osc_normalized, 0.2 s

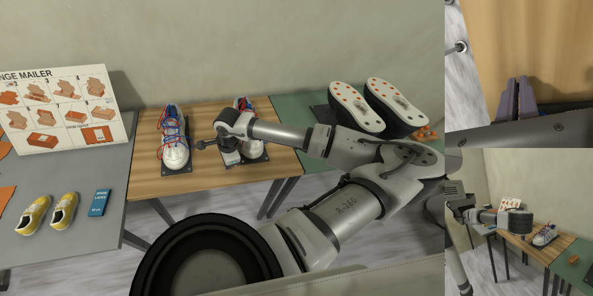R 591 -89 31, 1 -2 -100, 99 15 0, 4. Base. Head -9 54. Camera 242 -12 618, 59 -10 -80, -16 -99 0

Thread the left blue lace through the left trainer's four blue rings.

[0.090, 0.014, -0.075, 0.000, 0.000, 0.000, 1.00, 0.000, 0.000, 0.000, 0.000, 0.000]
